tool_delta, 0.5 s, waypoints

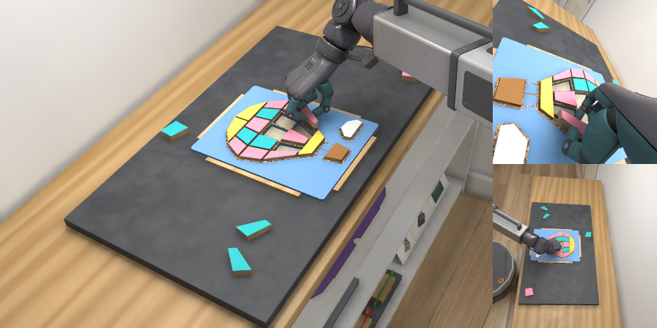R 63 784 973, 3 100 1, -93 3 -37, 0, tips 17 34 104, 19 61 104, 7 32 70, -8 29 64, -17 31 57. Base. Camera 830, -6 68 73, 100 8 0

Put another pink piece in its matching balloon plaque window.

R500501511500500500500t501504497i501495498m500500501r500500498l500500501 B500500500
